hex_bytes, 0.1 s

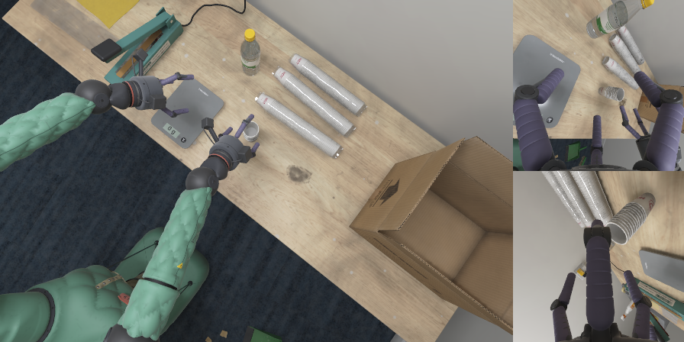R -27 832 225, 41 60 69, -30 80 -52, 94. L -204 800 334, 67 66 35, 58 -75 31, 102. Camera 1006, 0 99 12, 100 0 0

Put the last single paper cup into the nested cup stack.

8008157558088027FE000800800800800800800004
